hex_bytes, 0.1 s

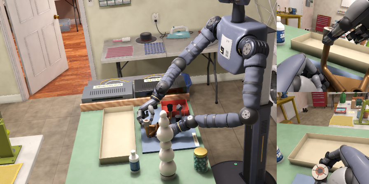R -61 1055 1629, -1 77 -64, -100 0 1, 21, tips 15 29 124, 25 64 125, 6 65 125, -10 42 56, -22 42 51. L -11 1149 1650, -59 63 50, 74 20 64, 0, tips 21 -44 80, 18 -46 124, 6 -44 74, -10 -40 66, -22 -39 60. Base. Camera 1174, -5 47 88, 99 10 0

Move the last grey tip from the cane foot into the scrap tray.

7FE7FD808800800800F0B800800800800800800800800800800800800800800800800800800800800800FFF800800800800800800800800800800800800800800800800800800
